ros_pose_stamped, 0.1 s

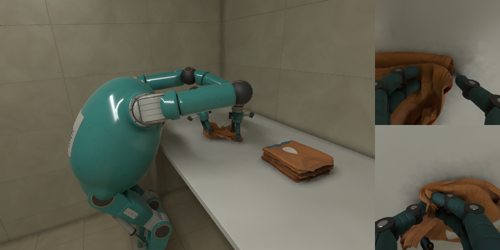R 431 -13 43, 35 7 -93, 19 97 14, 0, tips 0 -18 144, 12 -1 145, -12 -2 146. L 542 -107 28, 8 15 -99, -46 -87 -17, 52, tips 0 35 146, 12 -35 146, -12 -34 146. Base. Camera -102 -993 490, 36 87 -34, 91 -40 -5
right_pose: {position: {x: 0.4310, y: -0.0126, z: 0.0431}, orientation: {x: 0.105, y: 0.978, z: 0.053, w: 0.172}}
right_gripper: {position: 0.0000}
right_thumb: {thumb_x: 0.0000, thumb_y: -0.0179, thumb_z: 0.1436}
right_index: {index_x: 0.0115, index_y: -0.0010, index_z: 0.1447}
right_middle: {middle_x: -0.0115, middle_y: -0.0019, middle_z: 0.1455}
left_pose: {position: {x: 0.5423, y: -0.1070, z: 0.0282}, orientation: {x: -0.967, y: 0.242, z: -0.020, w: 0.081}}
left_gripper: {position: 0.0523}
left_thumb: {thumb_x: 0.0000, thumb_y: 0.0350, thumb_z: 0.1456}
left_index: {index_x: 0.0115, index_y: -0.0345, index_z: 0.1465}
left_middle: {middle_x: -0.0115, middle_y: -0.0342, middle_z: 0.1464}
base: {forward: 0.0000, left: 0.0000, turn_left: 0.000}

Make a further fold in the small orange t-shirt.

right_pose: {position: {x: 0.4310, y: -0.0126, z: 0.0430}, orientation: {x: 0.105, y: 0.978, z: 0.053, w: 0.172}}
right_thumb: {thumb_x: 0.0000, thumb_y: 0.0032, thumb_z: 0.1339}
right_index: {index_x: 0.0115, index_y: -0.0160, index_z: 0.1355}
right_middle: {middle_x: -0.0115, middle_y: -0.0189, middle_z: 0.1352}
left_pose: {position: {x: 0.5423, y: -0.1070, z: 0.0242}, orientation: {x: -0.967, y: 0.242, z: -0.020, w: 0.081}}
left_gripper: {position: 0.0525}
left_thumb: {thumb_x: 0.0000, thumb_y: 0.0352, thumb_z: 0.1455}
left_index: {index_x: 0.0115, index_y: -0.0346, index_z: 0.1464}
left_middle: {middle_x: -0.0115, middle_y: -0.0347, middle_z: 0.1463}
base: {forward: -0.0001, left: 0.0000, turn_left: 0.000}
